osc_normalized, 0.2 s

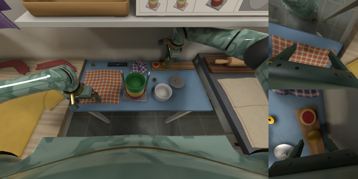R 628 -233 59, 10 0 -99, 99 -1 10, 67. L 345 249 46, -1 0 -100, -5 100 0, 110. Base. Camera 161 0 505, 48 0 -88, -1 -100 0

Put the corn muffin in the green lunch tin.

[0.009, -0.006, -0.023, 0.000, 0.000, 0.000, -0.22, 0.000, 0.000, 0.000, 0.000, 0.000, 0.000, -1.00, 0.000, 0.000, 0.000]
